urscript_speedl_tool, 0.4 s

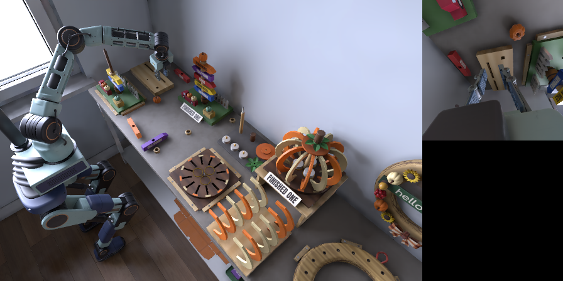R -271 934 1195, -16 91 38, -76 12 -64, 36. Base. Camera 1053, -1 78 62, 100 1 0

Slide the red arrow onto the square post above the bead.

speedl(in_tool([0.042, -0.191, 0.105, 0.10, 0.23, -0.04]), a=5)
rq_move(189)
set_base([0.000, 0.000, 0.000])
